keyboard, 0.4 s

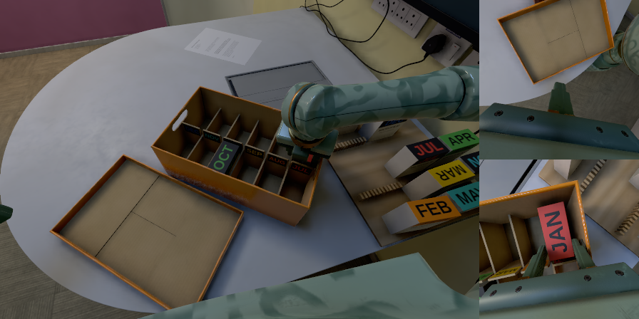R 156 437 297, 21 95 24, 91 -10 -40, 49. L -367 319 106, 25 97 -3, 45 -14 -88, 0. Base. Head -11 57. Camera 543, 0 84 54, 100 0 0

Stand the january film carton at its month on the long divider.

R> a2 r35 w1 x1
